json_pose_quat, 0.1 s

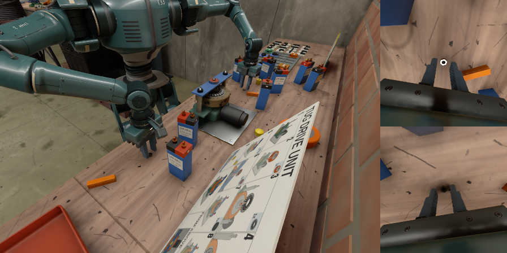R 395 -174 882, 0 0 -100, 37 -93 0, 27. L 272 450 884, 1 0 -100, 99 13 1, 27. Base. Camera 789 -303 1315, -62 46 -64, 59 80 1
{"right": {"position": [0.395, -0.174, 0.882], "rotation": [0.001, -0.982, -0.189, -0.001], "gripper": 0.027}, "left": {"position": [0.272, 0.450, 0.884], "rotation": [0.003, 0.659, 0.752, 0.001], "gripper": 0.027}, "base": [0.000, 0.000, 0.000]}

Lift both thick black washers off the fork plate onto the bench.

{"right": {"position": [0.396, -0.173, 0.911], "rotation": [0.001, -0.981, -0.195, -0.001], "gripper": 0.038}, "left": {"position": [0.273, 0.438, 0.911], "rotation": [0.004, 0.671, 0.741, 0.001], "gripper": 0.038}}
